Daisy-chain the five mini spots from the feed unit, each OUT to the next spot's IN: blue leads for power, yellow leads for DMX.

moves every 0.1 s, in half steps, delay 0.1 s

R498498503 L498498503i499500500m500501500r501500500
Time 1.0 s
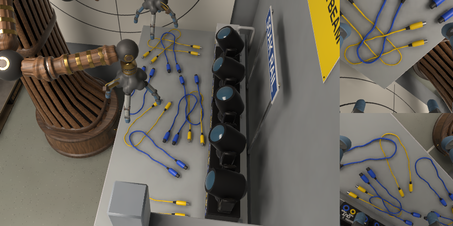C556 R466781459500600500514500599195t500390679i609500679m500609679r391500679e363716446 L486798600500600500486500401196t500610679i610500679m500390679r390500679e383734582

R496498511500502500500t500506500i494500500m500494500r506500500 L498496503t500494500i494500500m500506500r506500500
R494500522500506500500t500512500i489500500m500489500r511500500 L499492502t500488500i488500500m500512500r512500500
R491506543500514500500i489500500m500489500r511500500 Lt500489500i488500500m500512500r512500500
R486510566498520499500t500509500i489500500m500489500r511500500 L498496503t500491500i489500500m500511500r511500500
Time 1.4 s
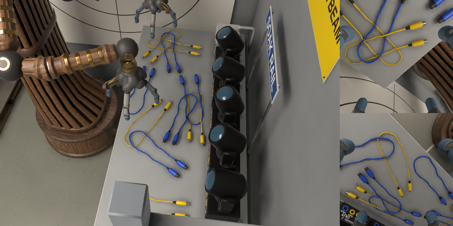C556 R465782462500600500518500598182t500399679i601500679m500601679r399500679e362717447 L486797600500600500486500401183t500601679i601500679m500399679r399500679e384734581

R483512583498524499500t500506500i489500500m500489500r511500500 Lt500494500i489500500m500511500r511500500
R481514586500526500500t500505500i489500500m500489500r511500500 Lt500495500i489500500m500511500r511500500
R483514588500526500500t500505500i489500500m500489500r511500500 Lt500495500i489500500m500511500r511500500
R483514588500526500500t500507500i489500500m500489500r511500500e508532530 Lt500493500i489500500m500511500r511500500
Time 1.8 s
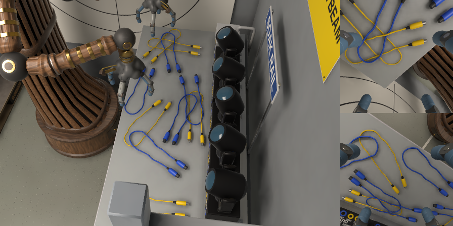C556 R462785480501600500536500593161t500407679i588500679m500588679r412500679e361726453 L486797601500600500486500401161t500593679i588500679m500412679r412500679e384734581

R483514588502526501500t500508500i489500500m500489500r511500500e513510513 Lt500492500i489500500m500511500r511500500
R481514586502526501500t500508500i489500500m500489500r511500500e514512515 Lt500491500i489500500m500511500r512500500
R481514586500526500500t500508500i489500500m500489500r511500500e518510513 Lt500491500i488500500m500512500r512500500
R483514588500526500500t500509500i489500500m500489500r511500500e520510514 Lt500491500i488500500m500512500r512500500
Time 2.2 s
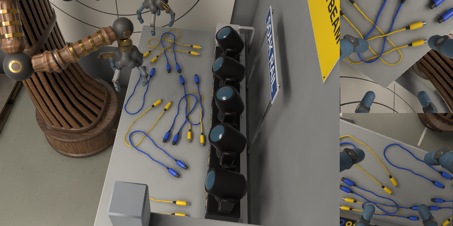C556 R458789499500600500555500584139t500417679i575500679m500575679r425500679e363731459 L486797600500600500486500401138t500583679i575500679m500425679r426500679e384733581

R483514588502526501500t500509500i488500500m500488500r512500500e518524529 Lt500491500i488500500m500512500r512500500
R483514588502526501500t500509500i488500500m500488500r512500500e521520524 Lt500491500i488500500m500512500r512500500
R482514585500524500500t500509500i488500500m500488500r512500500e525512517 Lt500491500i488500500m500512500r512500500
R482512580500524500500t500511500i487500500m500487500r513500500e519522530 Lt500489500i488500500m500512500r512500500
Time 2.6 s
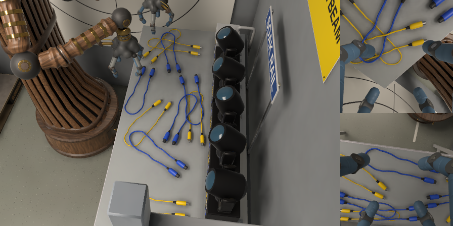C556 R455792518500600499571500571115t500428679i562500679m500562679r438500679e366735463 L486797601500600500486500401113t500572679i561500679m500439679r440500679e384734581

R485510568502520501500t500512500i487500500m500487500r513500500e516520528 Lt500488500i487500500m500513500r513500500
R490506548502514501500t500512500i487500500m500487500r513500500e520498505 Lt500488500i487500500m500513500r513500500
R494504526500508500500t500513500i487500500m500487500r513500500e517488491 Lt500487500i487500500m500513500r513500500
Rt500513500i487500500m500487500r513500500e509494493 Lt500487500i487500500m500513500r513500500
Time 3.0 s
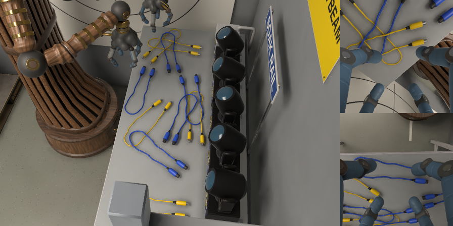C556 R452794531500600500580500560085t500442679i547500679m500547679r453500679e371737468 L486797601500600500486500401084t500558679i546500679m500454679r454500679e384733581

Rt500513499i487500499m500487499r513500499 Lt500487500i488500500m500512500r512500500
Rt500513499i493500499m500493499r506500499 Lt500487500i494500500m500506500r506500500
Rt500513500i494500500m500494500r506500500 Lt500487499i495500499m500505499r505500499
R498498503t500511500i497500500m500497500r503500500 Lt500497499i497500499m500503499r503500499
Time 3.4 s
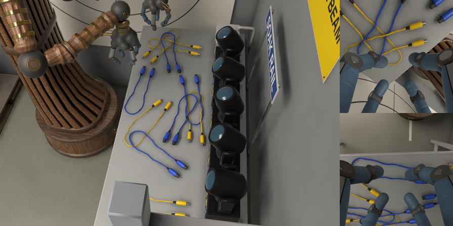C556 R452795531500600500580500560056t500458679i534500679m500534679r465500679e372737467 L486797600500600500486500401056t500541679i534500679m500466679r466500679e384734581

Rt500503499i492500498m500492498r508500498 Lt500491496i483500493m500517493r517500493
R497496505t500501500i499500500m500499500r501500500 L497498505t500498500i499500500m500501500r501500500
R497496505t500504499i494500498m500494498r506500498 L495498504t500497501
Rt500515495i483500492m500483492r517500492 Lt500500502
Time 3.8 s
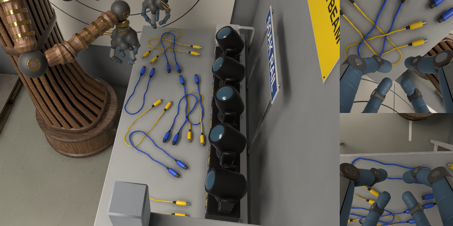C556 R452794531500600500580500560045t500465678i530500678m500529678r470500678e372737467 L486797601500600500486500401040t500534677i526500676m500474676r474500676e384734581

Rt500503501i502500501m500502501r498500501 Lt500498499i497500499m500503499r503500499
Lt500487494i480500491m500520491r519500491
Rt500494503 Lt500497499i496500499m500504499r503500499
Lt500493498i492500496m500508496r508500496
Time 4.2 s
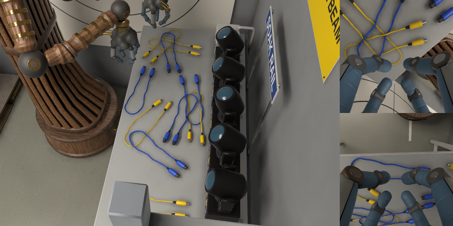C556 R452794531500600500580500560039t500470679i528500678m500528678r471500678e372737467 L486797601500600500486500401028t500527675i521500674m500479674r479500674e383734581

Rt500499500i502500500m500502500 L500498504t500506504i513500505m500487505r487500505
Rr499500500 L499498506503502499500r490500504
L499498506504502500500
L500498507504502500500
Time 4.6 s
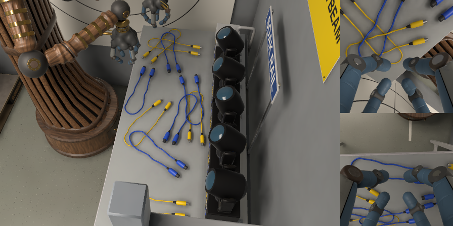C556 R452794531500600500580500560043t500468679i531500679m500531679r469500679e372737467 L486797601500600502485502401040t500531678i529500678m500471678r471500678e383734582

L502498508506502501500
L502498508507502500500
L504496509509504501500e506508510
L503496511511504502500e508510514
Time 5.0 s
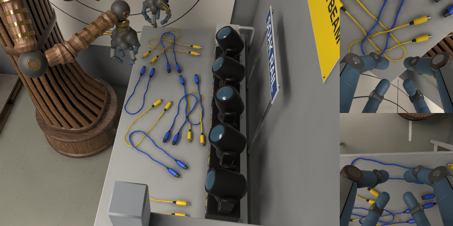C556 R452794531500600500580500560043t500468679i531500679m500531679r468500679e372737467 L487796603499600507484507402044t500532679i531500678m500469678r469500679e384734582

L503498514512504500500e509510512
L502496515513506501500e507508511
L502494515515506502500e509508512
L504494516516506500500e508510514
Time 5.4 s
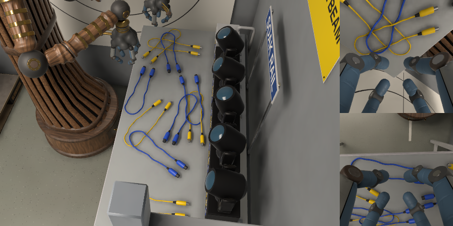C556 R452794531500600500580500560043t500468679i531500679m500531679r468500679e372737467 L488795606499599517479516404044t500532679i531500678m500469678r469500679e385737585

L506496517517506499500e510512515
L505494519519506500500e510510515
L505492519521506501500e510510518
L505490519522508502500e511512521
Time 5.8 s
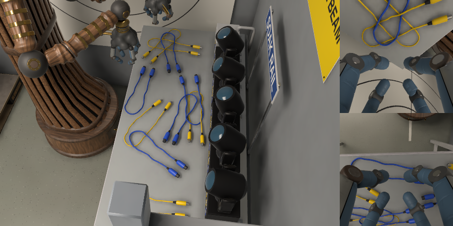C556 R452794531500600500580500560043t500468679i531500679m500531679r468500679e372737467 L489794610499595531475529408044t500532679i531500678m500469678r469500679e386740589

L507490520523508500500e509512520
L506488522524508498500e509514520
L505486519526510499500e508514521
L506484517526512499500e508512521
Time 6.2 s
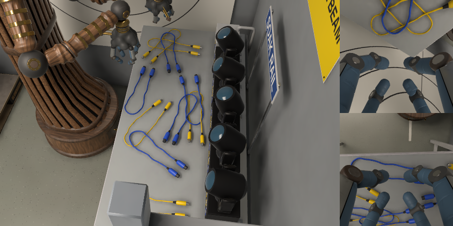C556 R452794531500600500580500560043t500468679i531500679m500531679r468500679e372737467 L491792614502588548469546417044t500532679i531500678m500469678r469500679e387743594

L508482514523514500500e508512521
L509480512521516501500e509512524
L510480506521518501500e509512524
L510478499518520501500e507512523
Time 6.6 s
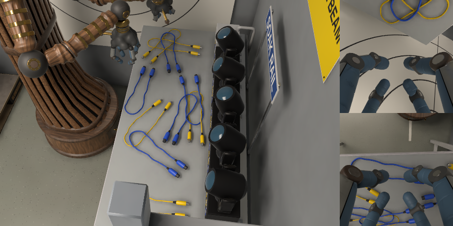C556 R452794531500600500580500560043t500468679i531500679m500531679r468500679e372737467 L494787617508578562460559430044t500532679i531500678m500469678r469500679e388746599

L509476493513524505500e508512521
L510476487511530509500e508510521
L511476478507534511500e507508520
L510476471503536514500e508508518
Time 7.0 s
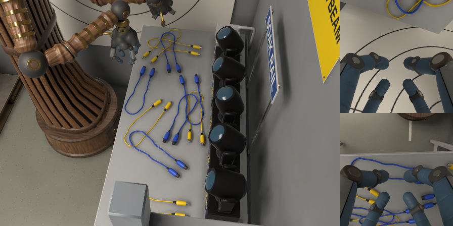C556 R452794531500600500580500560043t500468679i531500679m500531679r468500679e372737467 L497782615517572567444563446044t500532679i531500678m500469678r469500679e389749605

L507476465501540514500e508508518
L505478461500542516500e506508517
L502478457499544518500e505506515
L499478455499546518500e505506515
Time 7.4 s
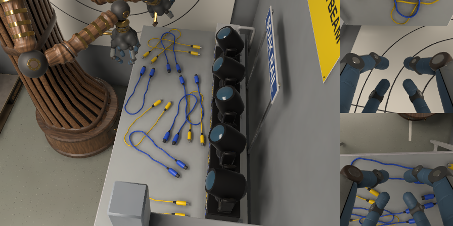C556 R452794531500600500580500560043t500468679i531500679m500531679r468500679e372737467 L499777605529574561423556468044t500532679i531500678m500469678r469500679e389751610

L496478451498548515500e504506516
L493480449500550516500e506506517
L490482447500552516500e507508520
L487484451498552515500e506508525
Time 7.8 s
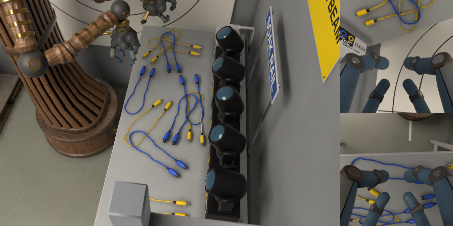C556 R452794531500600500580500560043t500468679i531500679m500531679r468500679e372737467 L499773593539579548410544500044t500532679i531500678m500469678r469500679e390753614

L489490461497546512500e507510532
L491496476494536506500e507510535
L495504492491522504500e507512535
L501508505488508500500e508510533
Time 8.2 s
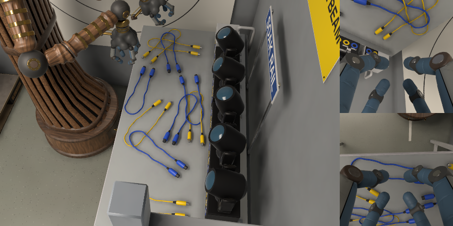C556 R452794531500600500580500560043t500468679i531500679m500531679r468500679e372737467 L497772584546583532412538528044t500532679i531500678m500469678r469500679e391756621

L504512516485498498500e507508535
L506516522485494498500e506508534
L505516526483490497500e504508533
L504518528482486499500e502506532
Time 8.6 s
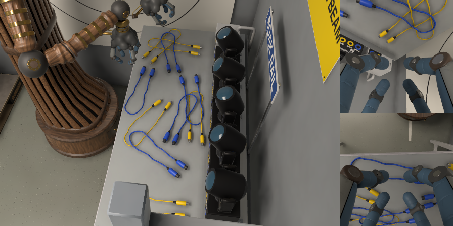C556 R452794531500600500580500560043t500468679i531500679m500531679r468500679e372737467 L498775587546585524412542523044t500532679i531500678m500469678r469500679e392758629

L501518529482484499500e500506531
L500520528482484499500e498506531
L498520527481486500500e496506530
L494522526481484500500e493506528
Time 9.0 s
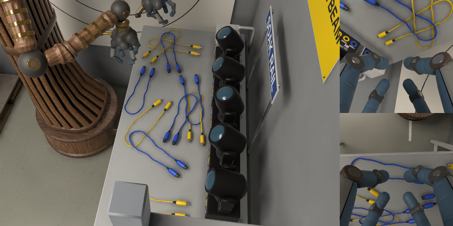C556 R452794531500600500580500560043t500468679i531500679m500531679r468500679e372737467 L499780593545588518411544506044t500532679i531500678m500469678r469500679e391760637

L491522523481484500500e491506527
L489520522480484502500e489506526
L488520521480484502500e488506523
L484520516479482504500e487506522
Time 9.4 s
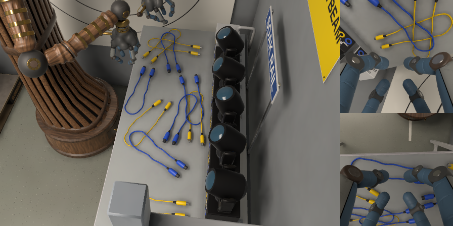C556 R452794531500600500580500560043t500468679i531500679m500531679r468500679e372737467 L497785597542590510411543488044t500532679i531500678m500469678r469500679e388761643

L483520513479482504500e485504521
L481518512479482504500e483504520
L478518510478482506500e481504517
L477516507478482506500e480504514
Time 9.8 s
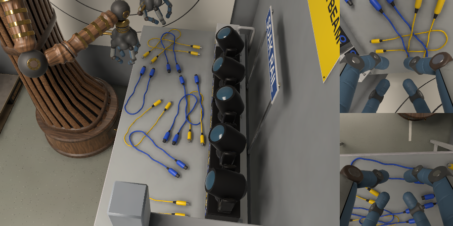C556 R452794531500600500580500560043t500468679i531500679m500531679r468500679e372737467 L494789599539592501413537469044t500532679i531500678m500469678r469500679e384763648

L476516505478482506500e480504514
L476514502477482507500
L475510499477482507500
L474506494477482507500
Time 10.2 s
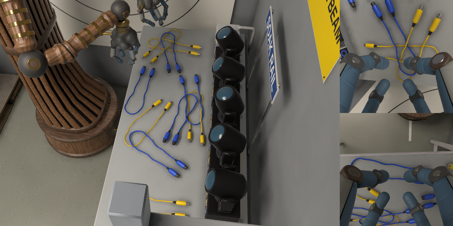C556 R452794531500600500580500560043t500468679i531500679m500531679r468500679e372737467 L488793599534593491417526451044t500532679i531500678m500469678r469500679e378764651

L476504493477482507500
L478500489479484508500
L483494485480488507500
L487488483482494503500e490500494
